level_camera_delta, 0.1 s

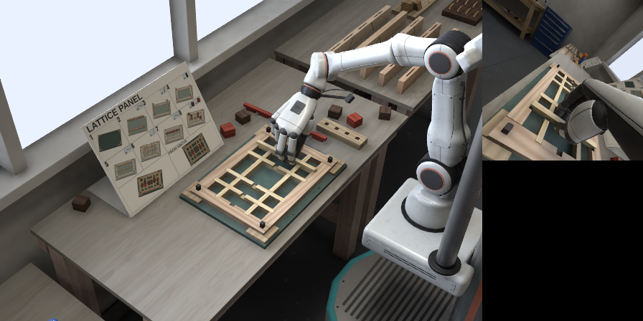R 153 1281 1446, -10 99 -7, -62 -12 -77, 9, tips 21 51 177, 34 81 178, 9 82 178, -14 60 79, -31 59 72. Base. Camera 1318, 0 67 74, 100 0 0

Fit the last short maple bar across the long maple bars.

R500505500500500500491t502514496i498492497m500492497r500500500l501500500 B500500500
